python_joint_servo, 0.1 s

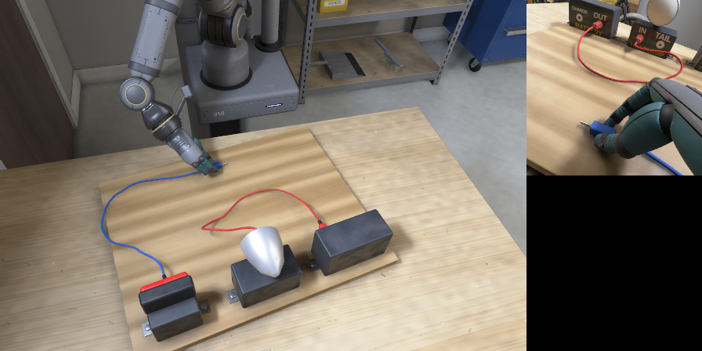R joints 34 20 -5 117 63 57 -80, 427 -98 30, -8 52 -85, 99 15 0, 3, tips 13 27 105, 13 49 105, 5 37 56. Torso joints 493. Base. Camera 1035 -146 718, -62 17 -77, 24 97 2
arm.servo_j([0.585, 0.350, -0.094, 2.044, 1.103, 0.994, -1.391])
arm.gripper.move(0.003)
arm.move_thumb(0.013, 0.027, 0.105)
arm.move_index(0.013, 0.049, 0.105)
arm.move_middle(0.005, 0.037, 0.056)
torso.move(0.493)
base.move(0.000, 0.000, 0.000)

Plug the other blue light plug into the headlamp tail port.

arm.servo_j([0.582, 0.313, -0.096, 2.056, 1.112, 0.989, -1.358])
arm.gripper.move(0.000)
arm.move_thumb(0.013, 0.033, 0.103)
arm.move_index(0.015, 0.043, 0.104)
